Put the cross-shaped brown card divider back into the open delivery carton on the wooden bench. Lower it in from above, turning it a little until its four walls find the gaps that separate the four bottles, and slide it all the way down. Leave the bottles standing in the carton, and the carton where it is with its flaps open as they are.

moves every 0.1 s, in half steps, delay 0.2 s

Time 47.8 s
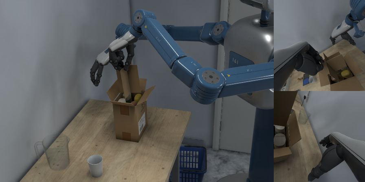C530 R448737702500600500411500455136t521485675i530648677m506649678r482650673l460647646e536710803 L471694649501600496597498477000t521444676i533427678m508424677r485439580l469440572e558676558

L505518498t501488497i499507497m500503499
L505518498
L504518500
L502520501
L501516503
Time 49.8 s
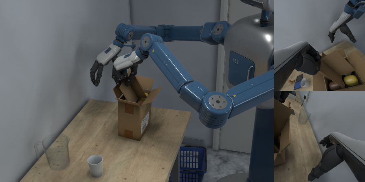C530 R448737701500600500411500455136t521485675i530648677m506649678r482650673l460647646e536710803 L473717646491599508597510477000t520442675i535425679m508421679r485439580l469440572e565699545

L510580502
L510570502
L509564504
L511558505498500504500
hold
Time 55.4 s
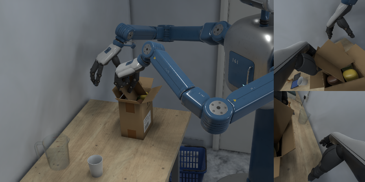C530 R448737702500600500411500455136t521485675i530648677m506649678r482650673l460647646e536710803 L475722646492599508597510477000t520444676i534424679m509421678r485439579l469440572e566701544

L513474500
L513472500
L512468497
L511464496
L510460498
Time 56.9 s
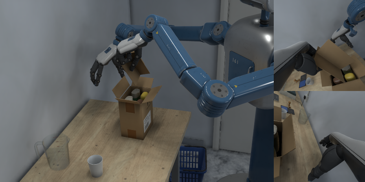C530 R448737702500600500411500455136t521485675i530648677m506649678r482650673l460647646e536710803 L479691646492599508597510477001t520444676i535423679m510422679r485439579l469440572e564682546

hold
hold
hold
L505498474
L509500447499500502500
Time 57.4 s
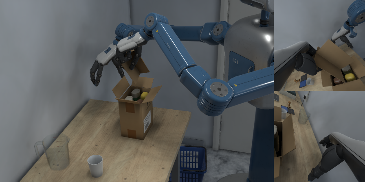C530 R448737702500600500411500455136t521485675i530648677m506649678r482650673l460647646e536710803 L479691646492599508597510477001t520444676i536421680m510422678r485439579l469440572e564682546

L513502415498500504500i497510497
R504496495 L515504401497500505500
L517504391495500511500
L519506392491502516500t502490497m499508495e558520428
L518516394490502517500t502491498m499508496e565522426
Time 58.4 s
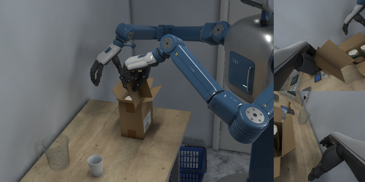C530 R448737701500600500411500455136t521485675i530648677m506649678r482650673l460647646e536710803 L483701599471596496593527474000t520444676i535424679m510422678r485439579l469440572e592696512

L512594446491500516500t501491498
L511600457491500516500t501490497e565568475
L510606463491500516500t502489497i498509497m499509495e564570481
L511606467491500516500t502488496e560570488
L509608471495500511500t501490497i498508497e553568496
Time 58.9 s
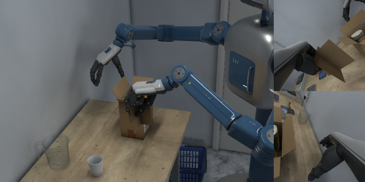C530 R448737701500600500411500455136t521485675i530648677m506649678r482650673l460647646e536710803 L484725584457590488588538471000t520444676i535423679m510422678r485439579l469440572e611714503

L507606470497500505500t502488497i498507498m499510495e547560498
L506606472e541554501
L505602476e535550505
L504590482t501489496e527544508
L505578489e520538509
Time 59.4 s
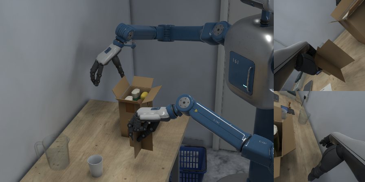C530 R448737701500600500411500455136t521485675i530648677m506649678r482650673l460647646e536710803 L485753577453587486586542470000t520443676i535423679m510422678r485439579l469440572e623729503

L504558495
L505546498t501493498i499506498m499508495
L503530499
L503522499
L503510499i499504499
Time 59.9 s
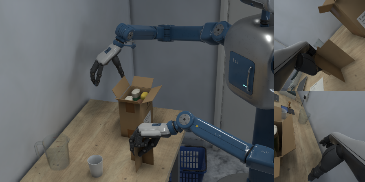C530 R448737701500600500411500455136t521485675i530648677m506649678r482650673l460647646e536710803 L485768576453587486586542470000t520444676i535424679m510422678r485439579l469440572e627736505

hold
Lt501492498i499505499m498509496
Lt501491497i498507498m498510495
Lt501492498i498506498m499507496
Lt500497499i499503499m501502498
Lt500501500i500499500m501500500
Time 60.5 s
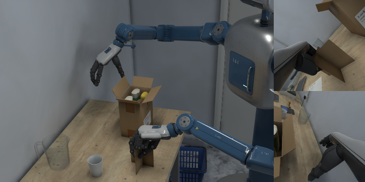C530 R448737701500600500411500455136t521485675i530648677m506649678r482650673l460647646e536710803 L485770576453587486586542470000t519444676i534423679m509422678r485439579l469440572e627737505

Lm501499500
Lt500501500i500499500
Lt500501500m500499499
Lt500503500i500497499m500497499
Lt501508500i501489500m499494499r500502503l501502503
Lt502514501i499488499m499490500r501504506l500502504
Lt502514501i499485498m499490500r501503512l501503508
Lr500501508l500501505
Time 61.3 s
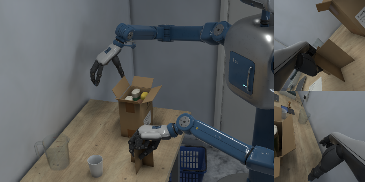C530 R448737701500600500411500455136t521485675i530648677m506649678r482650673l460647646e536710803 L485770576453587486586542470015t520451676i535414679m510415678r485440581l469442574e628737505

Lt500503500i500497500r500500504l500500504
Lt500499500i500502501r500500503l501500502
L502496496t500499500r500500503l501500502
Ll501500502
L502496496l500500502
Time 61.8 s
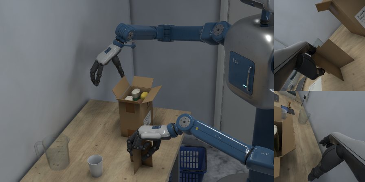C530 R448737701500600500411500455136t521485675i530648677m506649678r482650673l460647646e536710803 L485770576453587486586542470034t521461677i534405678m509407678r486443592l469443581e628737505

L502492496l500501502
L499474493501502498500
L498456490502502492500l501501501
L497450492504504482500
L495454496507508475500
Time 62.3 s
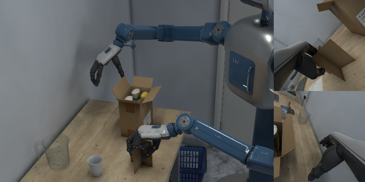C530 R448737701500600500411500455136t521485675i530648677m506649678r482650673l460647646e536710803 L485767575453587487586541470033t521461677i534406678m509406678r486443594l469444584e626733504

L496456498507508470500
L496456498508508468500e449426496
L498456504507508470500e448432503
L498456504507508470500
L500462509507508470500
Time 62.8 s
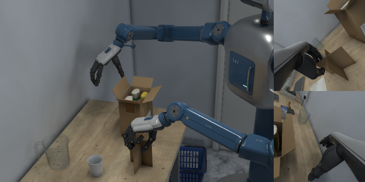C530 R448737701500600500411500455136t521485675i530648677m506649678r482650673l460647646e536710803 L484756574475597493591522466033t521461677i534406678m509406678r486443594l470445585e615715502

L500462509507508470500
L504466515506506478500
L505468513504504486500
L507482510
L504490502501500498500
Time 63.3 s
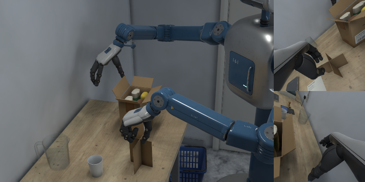C530 R447737701500600500411500455136t521485675i530648677m506649678r482650673l460647646e536710803 L485748578498600499592502461033t521461677i534406678m509406678r486443594l470445585e605706505

hold
hold
hold
hold
L500508500500502500500t500497500i500503500m500503500
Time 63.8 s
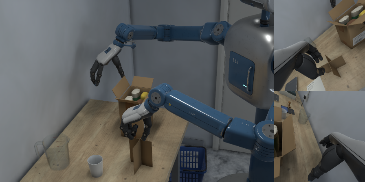C530 R448737701500600500411500455136t521485675i530648677m506649678r482650673l460647646e536710803 L485746578499600500592501460033t521461677i534406678m509406678r486443594l470445585e604706505

L496516500501504498500t500495500i500504500m500505500
L495526502501506498500i500505500
L495530502500506500500t500496500i500505500m500505500
L498532499t500496500i500505500m500505500
L503526499t500496500i500505500m500505500
L504518500t500496500i500505500m500505500
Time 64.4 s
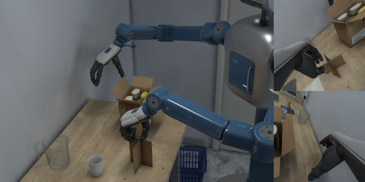C530 R448737701500600500411500455136t521485675i530648677m506649678r482650673l460647646e536710803 L484752579501600500590499456021t521455677i534413678m509413678r486443594l470445585e603709507

L504512500t500496500i500505500m500505500
Lt500496500i500505500m500505500
Lt500496500i500505500m500505500
Lt500496500i500505500m500505500
Lt500495500i500505500m500505500
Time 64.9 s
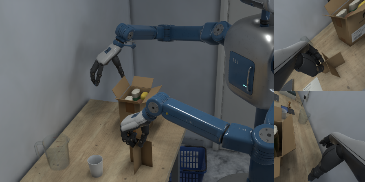C530 R448737701500600500411500455136t521485675i530648677m506649678r482650673l460647646e536710803 L484757579500600500590500456007t522449677i534420678m509421678r486443594l470445585e604711507

Lt500495500i500504500
Lt500499500i499501500m500501500
Lt500494498i499503499m500503498r500500499l500500499
Lt501489496i498505498m499505497r500500496l501500496
Lt501486495i498506497m499506496
Lr500500496l501499496
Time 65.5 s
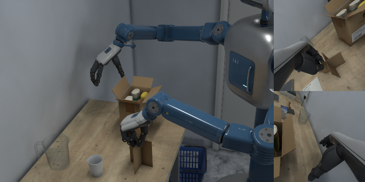C530 R448737701500600500411500455136t521485675i530648677m506649678r482650673l460647646e536710803 L484756579500600500590500457000t522445677i534425678m509425678r486443593l470445584e604711507

L503496499t501487495i499507497m500507497r500500496l501499496e495494502
L503486499t501487496r500500496
L503472499r500499496l500499497
L504450500i498507498r500499496l500499497
L504428500
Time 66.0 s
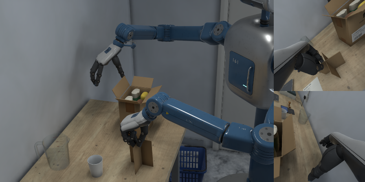C530 R448737701500600500411500455136t521485675i530648677m506649678r482650673l460647646e536710803 L484755579500600500590500457000t522444676i534426678m509426678r486443586l470443578e603709506

L503408499r499499496l500499497
L503402499
L503414499e483454503
L503436499r500498498l500499499
L503466499
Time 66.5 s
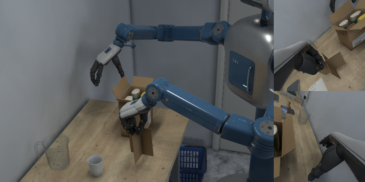C530 R448737701500600500411500455136t521485675i530648677m506649678r482650673l460647646e536710803 L484735579500600500590500457000t521444676i533426678m509426678r486442581l469442573e601699506

L503486499
hold
hold
L504476511
L503450521
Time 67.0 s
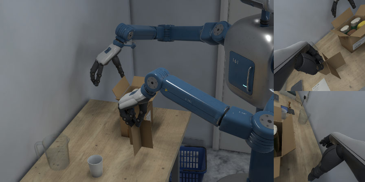C530 R448737701500600500411500455136t521485675i530648677m506649678r482650673l460647646e536710803 L484729579500600500590500457000t522444676i533426678m509426678r486440580l469441572e600696506

L503422532498502504500
L504408539499502506500
L503400546499502506500
L504400548499504506500e465448523
L503402554499504506500e465444528
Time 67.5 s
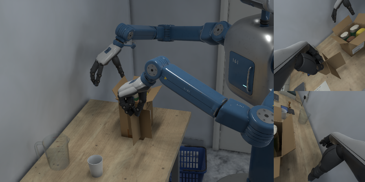C530 R448737702500600500411500455136t521485675i530648677m506649678r482650673l460647646e536710803 L484713586497600500590502456000t521444676i533426678m509426678r486440580l469441572e595688509

L504406559499504506500
L503414570499504506500
L504420577499504506500
L504432586499502506500
L504444592498502508500
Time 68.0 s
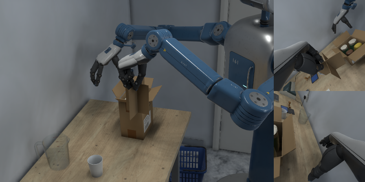C530 R448737701500600500411500455136t521485675i530648677m506649678r482650673l460647646e536710803 L483689602492600499588507453000t521444676i533426678m509426678r486440580l469441572e586674518

L502462600498504508500
L502476605501504507500e453474558
L502490609501504507500
L503498607
L505516604500502504500
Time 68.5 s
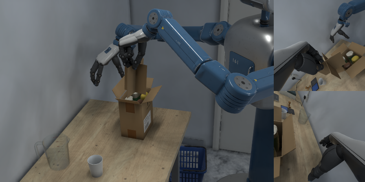C530 R448737701500600500411500455136t521485675i530648677m506649678r482650673l460647646e536710803 L483679628487599498586511450000t522444676i533426678m509426678r486440580l469441572e575666531

L503532594
L504548572
L503556546e480528524
L504552520e493524506
L505538504e495526502
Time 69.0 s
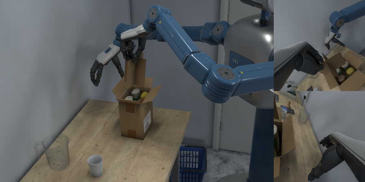C530 R448737702500600500411500455136t521485675i530648677m506649678r482650673l460647646e536710803 L483686652485599498585512449000t522444676i533426678m509426678r486440580l469441572e566668543

L505520498e498520499
L504506500e497512503
L504498500
hold
L504498500
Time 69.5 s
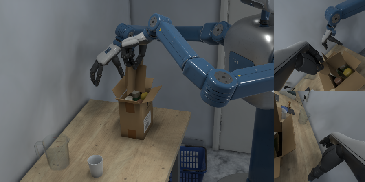C530 R448737701500600500411500455136t521485675i530648677m506649678r482650673l460647646e536710803 L483694653484599498585513449000t522444676i533426678m509426678r486440580l469441572e566671543

L505506498
L505516498501500503500
L505522498
L507522499
L506518501
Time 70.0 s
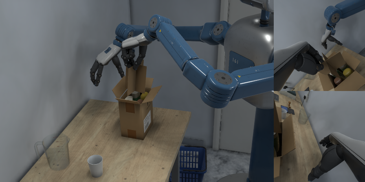C530 R448737701500600500411500455136t521485675i530648677m506649678r482650673l460647646e536710803 L483696653483599499585514449000t522444676i533426678m509426678r486440580l469441572e567673542

L506514501
L508508502
L512504503
L512502503
L510502502
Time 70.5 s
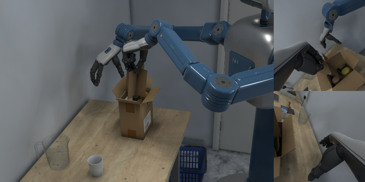C530 R448737701500600500411500455136t521485675i530648677m506649678r482650673l460647646e536710803 L484701654483599499585514449000t522444676i533426678m509426678r486440580l469441572e567675541

L503502503497498497500
L494504504497498492500
L489504506496500489500
L488504503497500492500
L495500502498500495500
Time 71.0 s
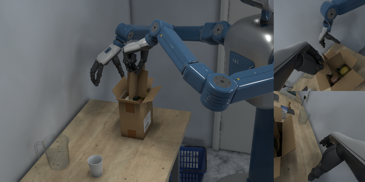C530 R448737701500600500411500455136t521485675i530648677m506649678r482650673l460647646e536710803 L484702655487599497586510450000t521444676i533426678m509426678r486440580l469441572e565675544

hold
hold
hold
L503498495502494501500
L501500494503490499500
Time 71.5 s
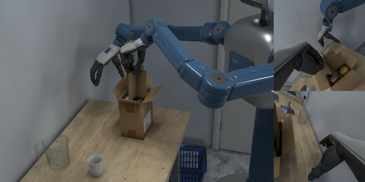C530 R448737701500600500411500455136t521485675i530648677m506649678r482650673l460647646e536710803 L483703655490599496586506450000t522444676i533426678m509426678r486440580l469441572e564674546

L503500495501488498500
L503500495501490498500
L501502494503494497500
L499508488506498496500
L498512486506500496500
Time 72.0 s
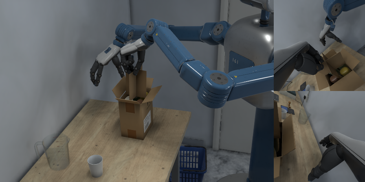C530 R448737702500600500411500455136t521485675i530648677m506649678r482650673l460647646e536710803 L482703654492600497590506457000t521444676i533426678m509426678r486440580l469441572e564674546

L498514486508500497500
L498514490508502497500e504518491
L499514493507502499500e503516493
L503508495e502514496
L503502497
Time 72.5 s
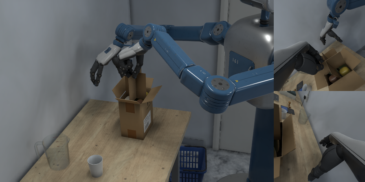C530 R448737701500600500411500455136t521485675i530648677m506649678r482650673l460647646e536710803 L481707652495600503590506457000t522444676i533426678m509426678r486440580l469441572e566678543

hold
hold
L503506499498502499500
L502518496499502497500
L502530496
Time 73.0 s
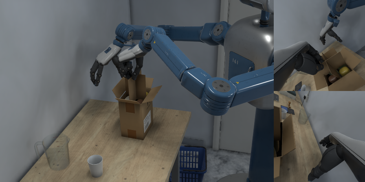C530 R448737701500600500411500455136t521485675i530648677m506649678r482650673l460647646e536710803 L481708652495600504590506457000t521444676i533426678m509426678r486440580l469441572e566680542

L502536496
L503542497
L504546500
L506548501
L504548500
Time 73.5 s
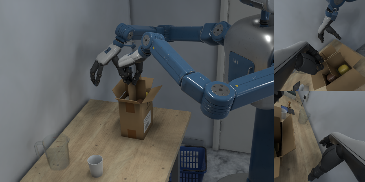C530 R448737701500600500411500455136t521485675i530648677m506649678r482650673l460647646e536710803 L480717651496600503590505456000t522444676i533426678m509426678r486440580l469441572e566686542

L503546499
L503544499e503526499
L505536498e503520499
L505530498e503520499
L505522498e502518501
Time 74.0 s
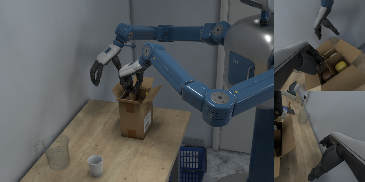C530 R448737701500600500411500455136t521485675i530648677m506649678r482650673l460647646e536710803 L480730651496600503590505456000t522444676i533426678m509426678r486440580l469441572e567692541

L503512499
L503502499
hold
hold
hold
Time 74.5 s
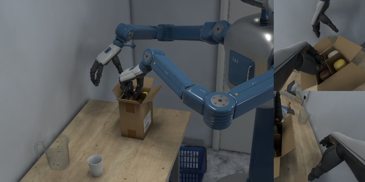C530 R448737701500600500411500455136t521485675i530648677m506649678r482650673l460647646e536709803 L481735651496600503590505456000t522444676i533425678m509426678r486440580l469441572e567695540

Lt501493498i500503499m499503499
Lt500499500i500501500m500501500
L503494499t500501500i500499500m500499500
L504490500
L504478500t500501499i499499499m500499499
L503464499i500499500m500499500
L503444499t500505500i500495500m500495500r500500501l500500501
L504428500t500508500i500490500m500490500r500503504l500500504
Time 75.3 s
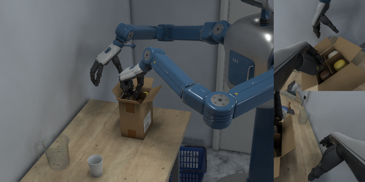C530 R448737701500600500411500455136t521485675i530648677m506649678r482650673l460647646e536709803 L481731651496600504590505456001t522447676i533423678m509424678r486440580l469441572e567693541

L504414500t500510500i500488500m500488500r500502509l500501505e490452511
L503408499t500511500i500489500m500488500r500501506l501503507e492446512
L503416497t500510500i500490500m500490500r500501504l501502504
L504430500t500506500i500494500r500500503
L504454500t500502500l500500502
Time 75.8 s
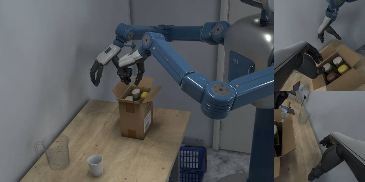C530 R448736701500600500411500455136t521485675i530648677m506649678r482650673l460647646e536709803 L481710651496600504590505456031t521460676i533408678m509408678r486442588l469443580e566681542

L503468499r500500503l500500502
L502482496r500500503l500500502
L503492497r500500503l501500502
hold
Ll501501501
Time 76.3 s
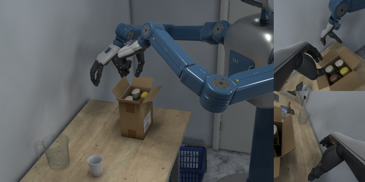C530 R448737701500600500411500455136t521485675i530648677m506649678r482650673l460647646e536709803 L481703651496600503590505456036t521463676i533405678m509405678r486443593l469443583e565677543

L506498501l500501501
L525500512499502502500l500501501
L549500527496504505500
L573500542490508511500e497488505
L589500554484514515500e494478513
L595502557480518519500e493470519
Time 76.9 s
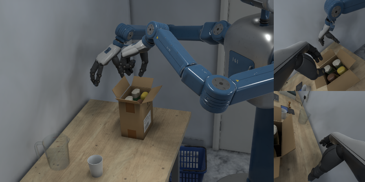C530 R448737701500600500411500455136t521485675i530648677m506649678r482650673l460647646e536709803 L489704656492600501588507453036t521462676i533405678m509405678r486443593l470445584e566676543

L593504556477520520500
L590512553477520520500
L588516554477522520500
L585532550477522520500
L578544549477520520500
